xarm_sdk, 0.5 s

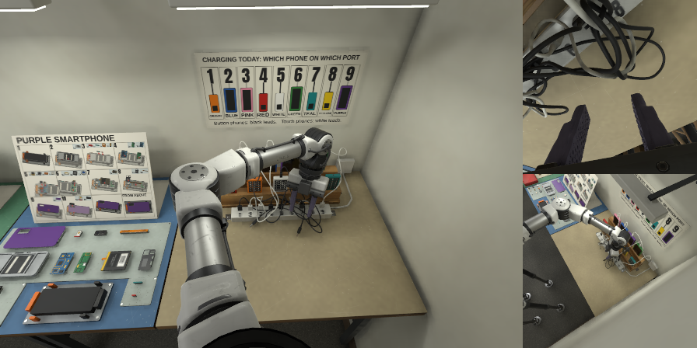R 727 -149 107, -30 15 -94, -44 -90 0, 46. Base. Head -3 44. Camera 252 -4 725, 72 -3 -69, -5 -100 0
arm.set_servo_cartesian([726.7, -149.1, 107.5, -179.9, 19.8, -26.1])
arm.set_gripper_position(353)
base.move(0.0, 0.0, 0.0)
head.move(-2.7, 43.9)

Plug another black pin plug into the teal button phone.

arm.set_servo_cartesian([721.1, -157.5, 40.4, -179.7, 24.2, -27.5])
arm.set_gripper_position(330)
